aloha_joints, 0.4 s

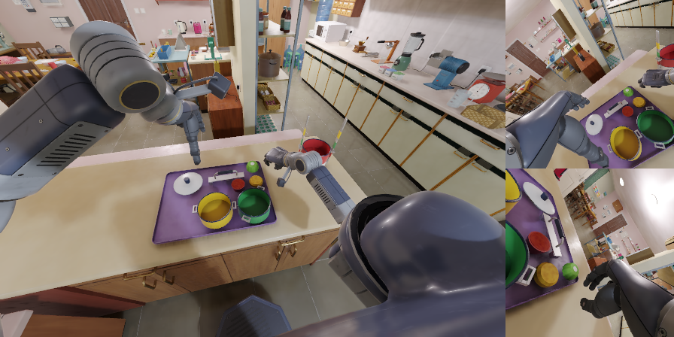R joints 81 38 -76 97 42 -49 -30, 547 -357 125, 37 -21 -91, 87 42 25, 21, tips 15 29 125, 24 65 126, 7 65 126, -10 41 66, -21 40 59. L joints 9 101 -62 93 67 -97 61, 465 -63 417, 3 -7 -100, -95 32 -5, 96, tips 15 12 123, 21 -106 124, 4 -106 125, -13 -107 122, -28 -104 102. Torso joints 816. Base. Camera 106 -37 681, 61 -30 -73, -44 -90 0
[0.155, 1.757, -1.086, 1.618, 1.161, -1.689, 1.062, 1.00, 0.015, 0.012, 0.123, 0.021, -0.106, 0.124, 0.004, -0.106, 0.125, -0.013, -0.107, 0.122, -0.028, -0.104, 0.102, 1.421, 0.664, -1.322, 1.692, 0.738, -0.854, -0.517, 0.22, 0.015, 0.029, 0.125, 0.024, 0.065, 0.126, 0.007, 0.065, 0.126, -0.010, 0.041, 0.066, -0.021, 0.040, 0.059, 0.816, 0.000, 0.000, 0.000]

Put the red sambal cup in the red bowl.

[0.155, 1.757, -1.085, 1.618, 1.162, -1.690, 1.061, 1.00, 0.015, 0.012, 0.123, 0.021, -0.106, 0.124, 0.004, -0.106, 0.125, -0.013, -0.107, 0.122, -0.028, -0.104, 0.102, 1.254, 0.769, -1.378, 1.653, 0.841, -0.871, -0.633, 0.22, 0.015, 0.029, 0.125, 0.024, 0.065, 0.126, 0.007, 0.065, 0.126, -0.010, 0.041, 0.066, -0.021, 0.040, 0.060, 0.816, 0.000, 0.000, 0.000]
